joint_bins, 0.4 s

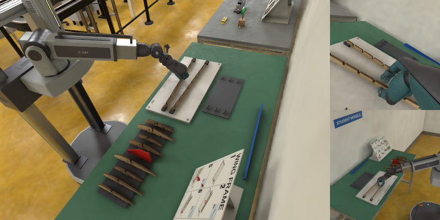R joints -30 77 81 -14 -40 44, 630 336 31, -1 23 -97, 100 -2 -1, 20, tips 14 30 122, 23 64 123, 6 65 122, -8 29 69, -18 30 61. Torso joints 714. Base. Camera 1014 -538 794, -36 57 -74, 90 41 -12

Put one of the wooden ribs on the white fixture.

145 130 109 153 137 68 46 128 126 128 128 130 129 129 130 128 128 129 130 128 129 131 128 128 128 128
